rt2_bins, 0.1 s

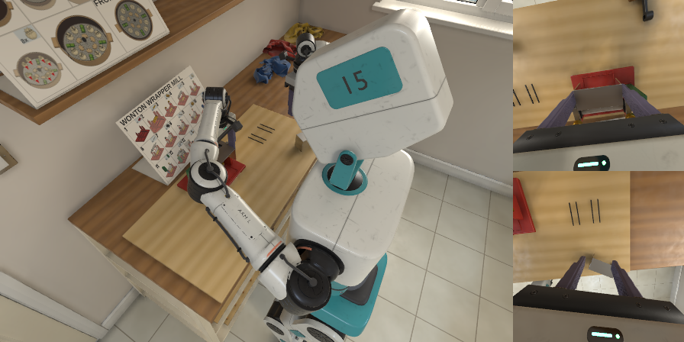R 370 -431 1050, 0 0 -100, -26 -97 0, 63. L 501 -94 1001, 0 0 -100, 2 100 0, 104. Base. Camera 33 453 1773, 33 -55 -77, -86 -51 0

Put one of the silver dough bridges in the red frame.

0 128 128 128 128 128 128 129 128 128 119 128 128 128 66 128 128 128
